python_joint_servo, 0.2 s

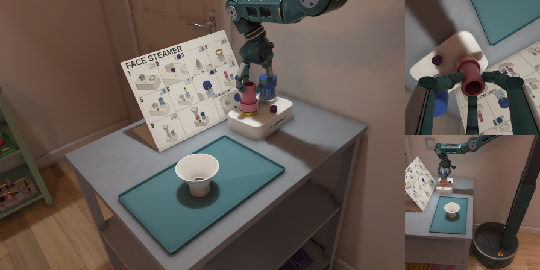R joints -12 46 38 -16 -108 -35, 580 96 156, 15 14 -98, 68 70 21, 39, tips 0 -28 152, 24 14 152, -24 14 152. Torso joints 834. Base. Camera -226 585 601, 78 -30 -55, -41 -91 -9
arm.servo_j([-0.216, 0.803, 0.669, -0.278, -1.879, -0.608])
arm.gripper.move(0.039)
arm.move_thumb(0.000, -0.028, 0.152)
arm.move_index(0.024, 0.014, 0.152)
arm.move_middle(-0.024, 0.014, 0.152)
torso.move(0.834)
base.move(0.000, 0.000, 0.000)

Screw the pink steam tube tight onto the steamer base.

arm.servo_j([-0.198, 0.833, 0.608, -0.050, -1.931, -0.107])
arm.gripper.move(0.024)
arm.move_thumb(0.000, -0.015, 0.147)
arm.move_index(0.008, 0.005, 0.145)
arm.move_middle(-0.008, 0.005, 0.145)
